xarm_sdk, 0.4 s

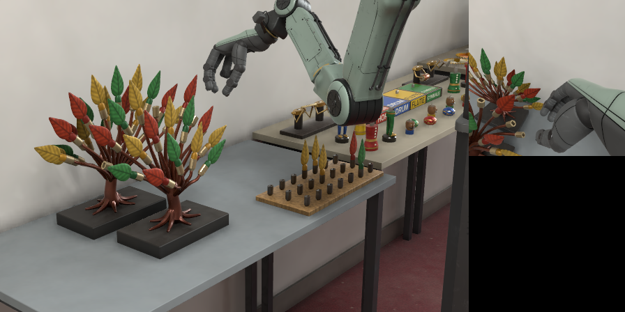R 588 -211 309, 14 41 -90, 97 -23 5, 27, tips 19 33 149, 30 79 150, 8 79 149, -13 49 79. Camera -335 1429 780, 45 -83 -33, -88 -47 -1
arm.set_servo_cartesian([587.9, -211.1, 309.4, 176.9, -25.6, 78.0])
arm.set_gripper_position(201)
arm.move_thumb(19.2, 32.7, 148.9)
arm.move_index(30.4, 79.3, 149.7)
arm.move_middle(7.7, 78.8, 149.3)
arm.move_ring(-13.5, 48.5, 78.9)

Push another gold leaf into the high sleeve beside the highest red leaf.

arm.set_servo_cartesian([550.4, -283.7, 259.8, 177.9, -18.6, 77.7])
arm.move_thumb(19.1, 32.8, 148.9)
arm.move_index(30.4, 79.4, 149.6)
arm.move_middle(7.7, 79.8, 150.3)
arm.move_ring(-13.5, 48.1, 79.8)
